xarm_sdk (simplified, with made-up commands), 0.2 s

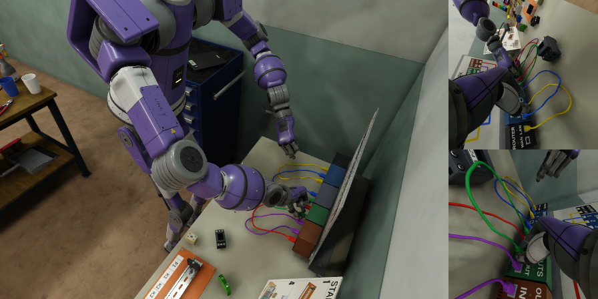R 528 -9 733, 57 2 -82, 0 100 3, 5, tips 16 33 124, 16 60 125, 7 45 63, -10 44 55. L 413 182 788, 56 15 -82, -26 97 0, 6, tips 15 -32 124, 15 -62 125, 7 -44 74, -10 -40 66. Base. Camera 562 -591 1526, -36 62 -70, 85 52 2
right.set_servo_cartesian([527.8, -8.7, 732.9, 178.0, 35.0, 178.7])
right.set_gripper_position(41)
right.move_thumb(16.5, 32.8, 124.1)
right.move_index(15.8, 60.2, 125.2)
right.move_middle(6.8, 44.6, 63.1)
right.move_ring(-9.9, 43.6, 55.4)
left.set_servo_cartesian([412.9, 182.1, 787.5, -179.9, 35.1, -165.1])
left.set_gripper_position(54)
left.move_thumb(14.9, -31.8, 124.3)
left.move_index(15.3, -62.3, 125.5)
left.move_middle(6.5, -43.6, 74.0)
left.move_ring(-9.8, -39.8, 66.0)
base.move(0.0, 0.0, 0.0)

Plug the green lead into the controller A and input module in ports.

right.set_servo_cartesian([514.9, -9.7, 728.9, 177.8, 35.1, 178.4])
right.set_gripper_position(39)
right.move_thumb(16.5, 32.8, 123.1)
right.move_ring(-9.8, 43.6, 55.4)
left.set_servo_cartesian([412.7, 181.9, 787.7, -179.9, 35.1, -165.1])
left.move_thumb(14.8, -31.5, 124.0)
left.move_index(15.6, -62.9, 125.6)
left.move_middle(6.5, -43.6, 73.3)
left.move_ring(-9.8, -39.7, 66.0)
base.move(0.1, 0.0, 0.0)
